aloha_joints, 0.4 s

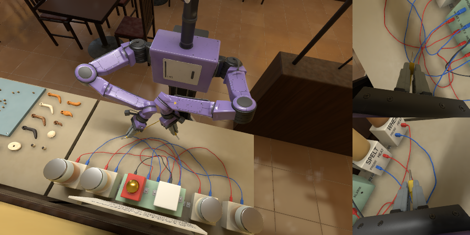R joints 92 46 59 132 -102 -124 17, 440 -226 98, 57 -46 -68, -78 -57 -27, 12. L joints 103 14 77 113 -53 -120 10, 395 28 180, 24 32 -92, 79 -62 0, 12. Torso joints 819. Base. Camera 745 72 993, -47 -6 -88, -21 98 5
[1.806, 0.251, 1.351, 1.977, -0.922, -2.086, 0.171, 0.13, 1.601, 0.798, 1.038, 2.300, -1.785, -2.157, 0.300, 0.13, 0.819, 0.000, 0.000, 0.000]

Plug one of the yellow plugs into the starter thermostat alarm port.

[1.730, 0.137, 1.448, 1.725, -1.118, -2.184, -0.234, 0.00, 1.639, 0.887, 1.055, 2.219, -2.255, -1.603, -0.203, 0.00, 0.818, 0.000, 0.000, 0.000]
